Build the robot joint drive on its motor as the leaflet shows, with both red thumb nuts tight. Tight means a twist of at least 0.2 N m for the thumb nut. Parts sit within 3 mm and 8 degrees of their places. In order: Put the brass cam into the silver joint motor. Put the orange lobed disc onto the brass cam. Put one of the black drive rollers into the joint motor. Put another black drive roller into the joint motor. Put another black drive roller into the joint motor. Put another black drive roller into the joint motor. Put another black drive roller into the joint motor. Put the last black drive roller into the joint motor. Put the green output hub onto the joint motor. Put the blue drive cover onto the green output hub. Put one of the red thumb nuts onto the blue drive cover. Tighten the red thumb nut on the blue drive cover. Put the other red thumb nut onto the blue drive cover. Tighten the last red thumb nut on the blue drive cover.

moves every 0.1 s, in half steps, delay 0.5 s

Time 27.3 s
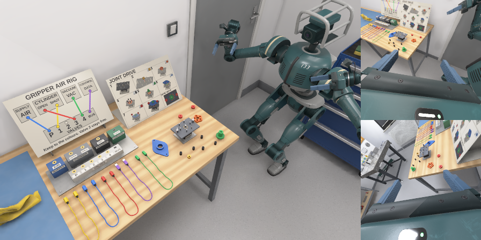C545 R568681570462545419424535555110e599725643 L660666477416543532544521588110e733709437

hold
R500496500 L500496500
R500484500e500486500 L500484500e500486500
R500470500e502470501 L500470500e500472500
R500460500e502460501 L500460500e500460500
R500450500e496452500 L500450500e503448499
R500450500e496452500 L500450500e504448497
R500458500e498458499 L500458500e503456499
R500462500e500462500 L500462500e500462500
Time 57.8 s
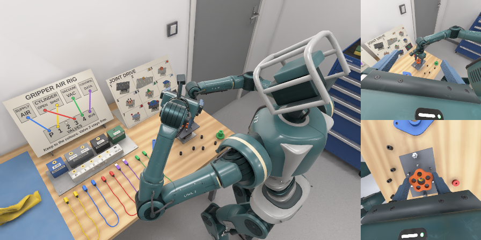C545 R512730471486598488435500576058e594677495 L508634413516543589594521473110e481677334

R500504500
hold
R500500500500498500500
hold
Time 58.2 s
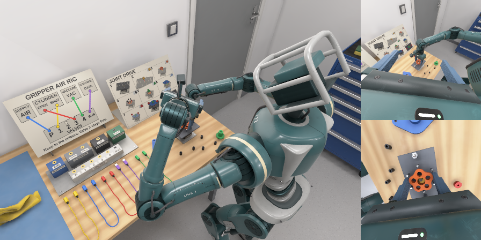C545 R512733471486598488435500576058e593678494 L508634413516543589594521473110e481677334

hold
R500506500
R500512500
hold
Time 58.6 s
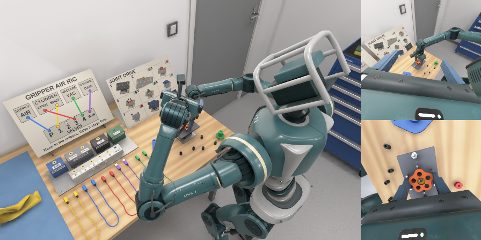C545 R512735471486598488435500576058e594679494 L508634413516543589594521473110e481677334

R500502500
hold
hold
R500502500500500500510
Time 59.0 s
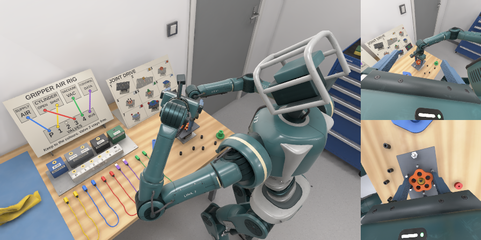C545 R513736471486598487434500575058e594679494 L508634413516543589594521473110e481677334

R500502500500500500506
hold
hold
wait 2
R500478497500502500500
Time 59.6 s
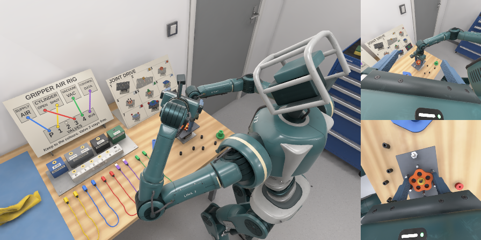C545 R512736471486598487434500575060e594680494 L508634413516543589594521473110e481677334

R502458493497504503500
R509458479492510509500
R517474464486520517465
R520486456484524521500
R519492455484524521500
R519494455485522523500
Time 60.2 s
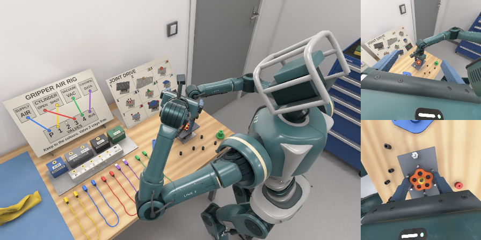C545 R513735470486598487434500576064e594679494 L508634413516543589594521473110e481677334

R519498455485522523500
R520504456487524525500
R519512457488524523500
R519542460490520522500
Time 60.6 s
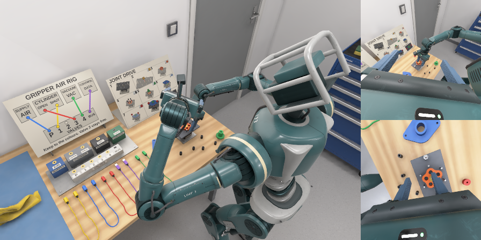C545 R516728463470594482447499585048e601680499 L508634413516543589594521473110e481677334

R515570466491518521500
R512570477495512512500
R507552489498504507500
R503528497500502503500
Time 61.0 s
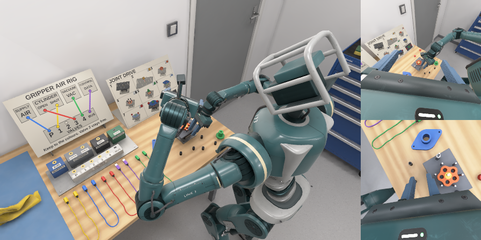C545 R519728454452586480461499592029e611686502 L508634413516543589594521473110e481677334

Re501500502
R500502500
hold
hold
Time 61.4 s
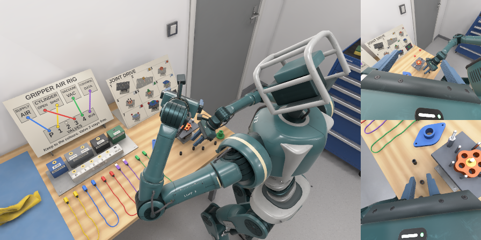C545 R523739447438577483473500596029e618700499 L508634413516543589594521473110e481677334

hold
R499512498
R497524497
R497526497
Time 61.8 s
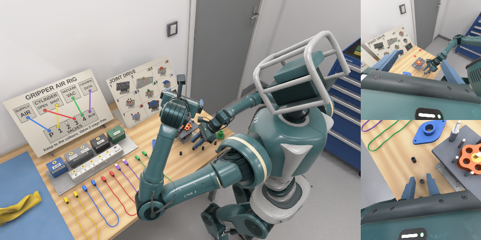C545 R523743447437576483474500597029e619701498 L508634413516543589594521473110e481677334

R499522498
R500514500
hold
hold
R500498500500500500471
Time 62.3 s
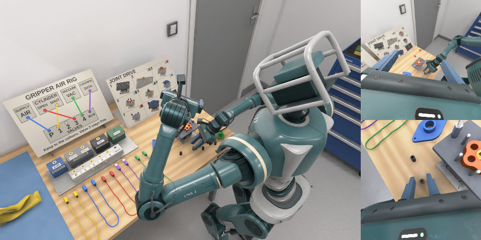C545 R522747446437576483474500597029e619703497 L508634413516543589594521473110e481677334

hold
R500500500
hold
hold
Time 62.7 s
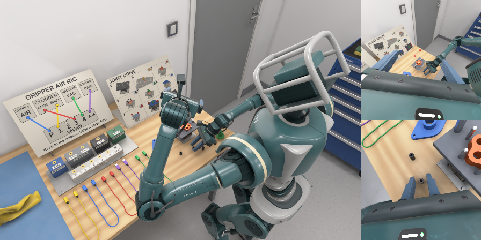C545 R522749446437576483474500597029e620704497 L508634413516543589594521473110e481677334

hold
hold
hold
R497478505
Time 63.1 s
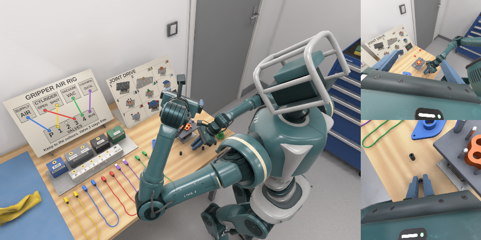C545 R522749446437576483474500597013e620704497 L508634413516543589594521473110e481677334

R492454512500502500500
R481432524500506500500
R472418535500510500500
R467414541500512500500e476448518
R464420550500514500500
R451448566500518500500
R443480578500522500500
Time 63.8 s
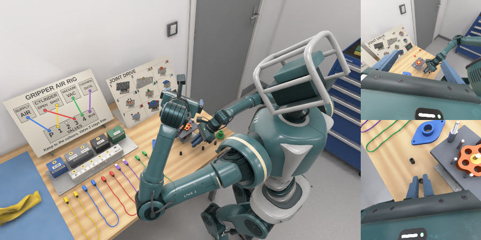C545 R521742448437576484476500597013e619702498 L508634413516543589594521473110e481677334

R446498575501522502500
R456502562501518502500
R476508536
R492514512
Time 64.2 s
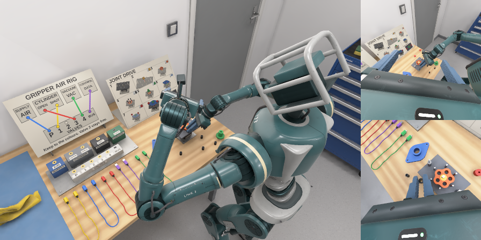C545 R514724458435576490485500599013e614692501 L508634413516543589594521473110e481677334

hold
hold
R502500499500502500500
hold
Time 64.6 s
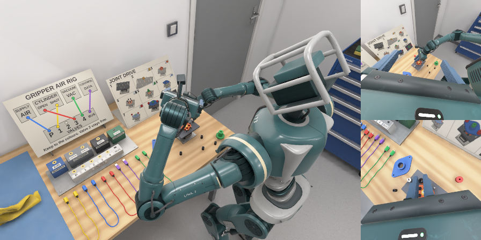C545 R504724472435576499499500600013e610689500 L508634413516543589594521473110e481677334

hold
hold
R497506503
R497510505
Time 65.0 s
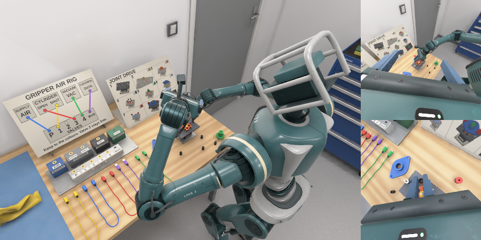C545 R503725474435576500500500600013e609690500 L508634413516543589594521473110e481677334

hold
hold
hold
R502504499
R503510500
